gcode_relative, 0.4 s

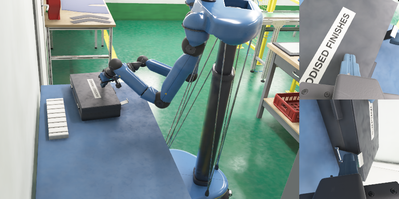R 541 -108 75, 78 38 -50, 45 21 87, 0. L 569 36 104, 40 -42 -82, -72 -69 0, 0. Base. Camera 139 1868 1102, 7 -86 -50, -99 -12 8

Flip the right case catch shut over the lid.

T1 G91 G1 X6.7 Y3.7 Z1.2
T2 G91 G1 X0.0 Y0.0 Z0.0 A0.0 B0.0 C0.0 S4.9
